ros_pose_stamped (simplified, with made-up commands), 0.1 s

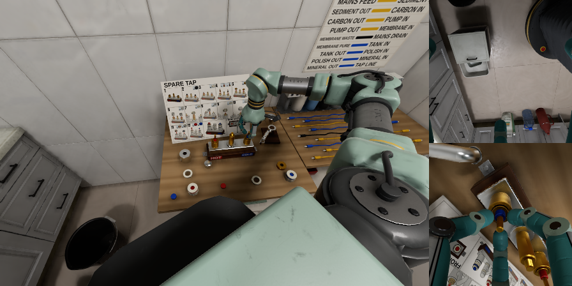R 428 -431 131, -1 -1 -100, -6 100 -1, 19, tips 0 -18 146, 15 9 147, -15 8 146. L 344 384 338, 0 0 -100, 0 -100 0, 142, tips 0 82 147, 71 -41 147, -71 -41 147. Base. Head -32 50. Camera 90 -41 651, 54 -34 -77, -53 -85 0
right_pose: {position: {x: 0.4282, y: -0.4311, z: 0.1309}, orientation: {x: 0.032, y: -0.999, z: 0.006, w: 0.003}}
right_gripper: {position: 0.0185}
right_thumb: {thumb_x: 0.0000, thumb_y: -0.0175, thumb_z: 0.1465}
right_index: {index_x: 0.0151, index_y: 0.0086, index_z: 0.1467}
right_middle: {middle_x: -0.0146, middle_y: 0.0084, middle_z: 0.1462}
left_pose: {position: {x: 0.3441, y: 0.3842, z: 0.3379}, orientation: {x: -1.000, y: 0.000, z: 0.001, w: 0.000}}
left_gripper: {position: 0.1421}
left_thumb: {thumb_x: 0.0000, thumb_y: 0.0820, thumb_z: 0.1466}
left_index: {index_x: 0.0711, index_y: -0.0411, index_z: 0.1465}
left_middle: {middle_x: -0.0711, middle_y: -0.0410, middle_z: 0.1465}
base: {forward: 0.0000, left: 0.0000, turn_left: 0.000}
head: {pan: -0.554, tilt: 0.874}

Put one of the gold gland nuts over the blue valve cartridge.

right_pose: {position: {x: 0.4082, y: -0.4417, z: 0.1572}, orientation: {x: 0.148, y: -0.989, z: 0.006, w: 0.003}}
right_gripper: {position: 0.0448}
right_thumb: {thumb_x: 0.0000, thumb_y: -0.0328, thumb_z: 0.1465}
right_index: {index_x: 0.0283, index_y: 0.0167, index_z: 0.1467}
right_middle: {middle_x: -0.0283, middle_y: 0.0165, middle_z: 0.1461}
left_pose: {position: {x: 0.3440, y: 0.3842, z: 0.3380}, orientation: {x: -1.000, y: 0.000, z: 0.001, w: 0.000}}
base: {forward: 0.0001, left: 0.0000, turn_left: 0.000}
